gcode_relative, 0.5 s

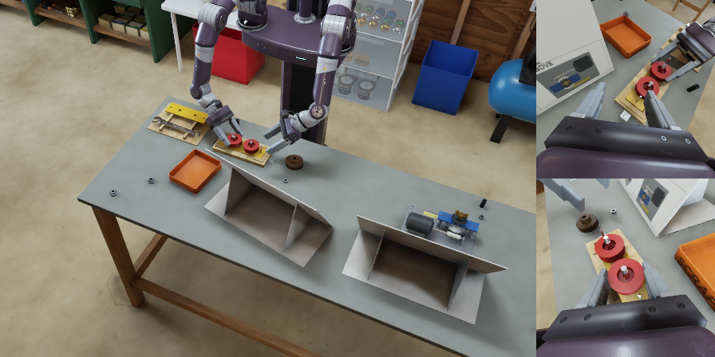R 527 -45 51, 30 76 -57, 93 -36 0, 58. L 548 112 114, 42 -66 -62, -85 -53 -1, 69. Base. Camera 1755 644 1452, -60 -26 -76, -41 91 1

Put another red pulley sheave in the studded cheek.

T1 G91 G1 X0.0 Y0.0 Z0.0 A0.0 B0.0 C0.0 S68.1
T2 G91 G1 X0.0 Y0.0 Z0.0 A0.0 B0.0 C0.0 S39.6
